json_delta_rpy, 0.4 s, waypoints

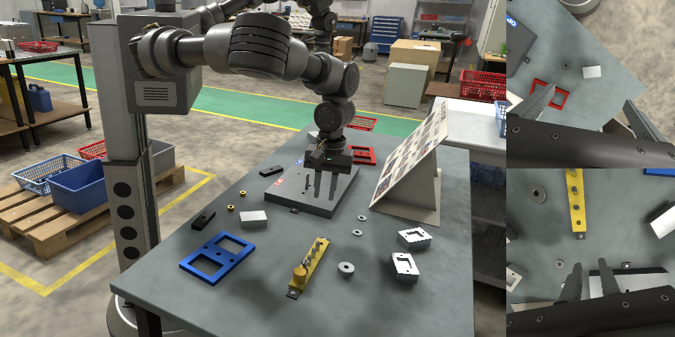R 504 -404 971, 0 0 -100, -95 31 0, 26. L 585 271 1125, 0 0 -100, 0 100 0, 110. Base. Camera 309 -1200 1422, 2 90 -44, 100 0 3

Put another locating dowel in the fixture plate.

{"right": {"position": {"x": -19.4, "y": -80.5, "z": -21.0}, "rotation": {"roll": -0.2, "pitch": 0.1, "yaw": -0.1}}, "left": {"position": {"x": 0.1, "y": 0.2, "z": 0.0}}, "base": {"forward": 0.1, "left": 0.0, "turn_left": 0.0}}
